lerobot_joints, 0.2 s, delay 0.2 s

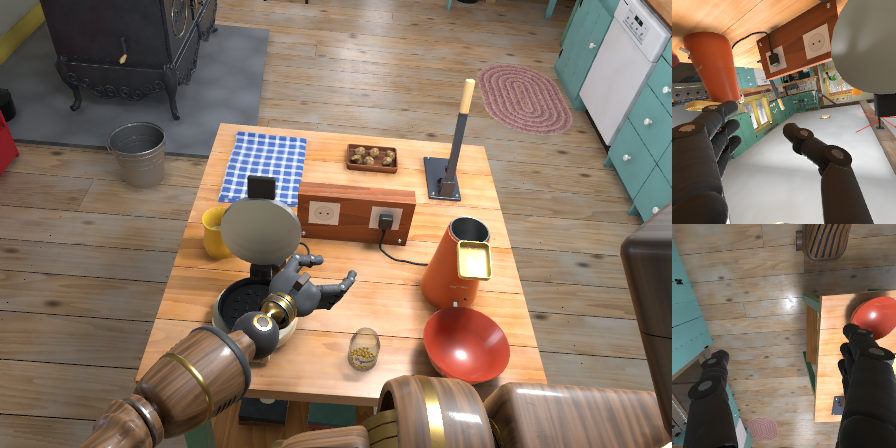R joints -7 144 118 -42 61 109, 436 -369 419, 0 0 -100, 0 100 0, 126, tips 0 -75 145, 23 74 147, 0 74 147, -23 74 147. L joints -27 77 124 -39 -9 -4, 552 332 268, 88 -41 -23, 47 83 31, 50, tips 0 8 144, 23 -60 147, 0 -60 147, -23 -60 147. Torso joints 881. Camera -121 341 1054, 71 -3 -71, 4 -100 8
{"right_j1.pos": -6.6, "right_j2.pos": 143.6, "right_j3.pos": 118.3, "right_j4.pos": -42.2, "right_j5.pos": 61.3, "right_j6.pos": 108.7, "right_grip.pos": 100, "right_thumb_x.pos": 0.0, "right_thumb_y.pos": -75.3, "right_thumb_z.pos": 145.1, "right_index_x.pos": 23.0, "right_index_y.pos": 73.6, "right_index_z.pos": 146.7, "right_middle_x.pos": 0.0, "right_middle_y.pos": 73.6, "right_middle_z.pos": 146.7, "right_ring_x.pos": -23.0, "right_ring_y.pos": 73.6, "right_ring_z.pos": 146.7, "left_j1.pos": -27.1, "left_j2.pos": 76.8, "left_j3.pos": 123.6, "left_j4.pos": -38.6, "left_j5.pos": -9.0, "left_j6.pos": -3.8, "left_grip.pos": 40, "left_thumb_x.pos": 0.0, "left_thumb_y.pos": 8.0, "left_thumb_z.pos": 144.0, "left_index_x.pos": 23.0, "left_index_y.pos": -59.8, "left_index_z.pos": 146.9, "left_middle_x.pos": 0.0, "left_middle_y.pos": -59.8, "left_middle_z.pos": 146.9, "left_ring_x.pos": -23.0, "left_ring_y.pos": -59.7, "left_ring_z.pos": 146.9, "t1.pos": 880.8}

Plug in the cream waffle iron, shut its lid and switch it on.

{"right_j1.pos": -6.7, "right_j2.pos": 143.6, "right_j3.pos": 118.3, "right_j4.pos": -42.2, "right_j5.pos": 61.3, "right_j6.pos": 108.6, "right_grip.pos": 100, "right_thumb_x.pos": 0.0, "right_thumb_y.pos": -75.3, "right_thumb_z.pos": 145.1, "right_index_x.pos": 23.0, "right_index_y.pos": 73.6, "right_index_z.pos": 146.8, "right_middle_x.pos": 0.0, "right_middle_y.pos": 73.6, "right_middle_z.pos": 146.8, "right_ring_x.pos": -23.0, "right_ring_y.pos": 73.6, "right_ring_z.pos": 146.8, "left_j1.pos": -31.4, "left_j2.pos": 75.8, "left_j3.pos": 123.3, "left_j4.pos": -34.7, "left_j5.pos": -18.4, "left_j6.pos": -1.3, "left_grip.pos": 40, "left_thumb_x.pos": 0.0, "left_thumb_y.pos": 8.1, "left_thumb_z.pos": 144.0, "left_index_x.pos": 23.0, "left_index_y.pos": -60.0, "left_index_z.pos": 147.0, "left_middle_x.pos": 0.0, "left_middle_y.pos": -60.0, "left_middle_z.pos": 147.0, "left_ring_x.pos": -23.0, "left_ring_y.pos": -60.0, "left_ring_z.pos": 147.0, "t1.pos": 880.8}
